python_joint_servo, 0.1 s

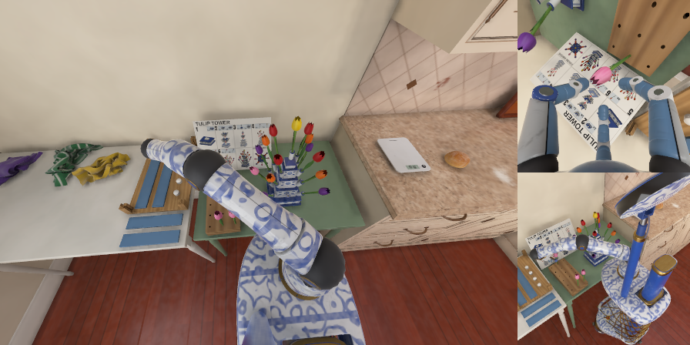R joints -53 62 -4 57 -37 77 -17, 539 351 227, 38 -52 -76, 25 85 -46, 50, tips 0 -33 146, 29 17 146, -29 16 146. Torso joints 593. Base. Camera 12 146 866, 57 -4 -82, -7 -100 0
arm.servo_j([-0.929, 1.075, -0.064, 0.994, -0.638, 1.338, -0.292])
arm.gripper.move(0.050)
arm.move_thumb(0.000, -0.033, 0.146)
arm.move_index(0.029, 0.017, 0.146)
arm.move_middle(-0.029, 0.016, 0.146)
torso.move(0.593)
base.move(0.000, 0.000, 0.000)

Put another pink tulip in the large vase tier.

arm.servo_j([-0.924, 1.074, -0.067, 1.010, -0.641, 1.320, -0.287])
arm.move_index(0.028, 0.016, 0.146)
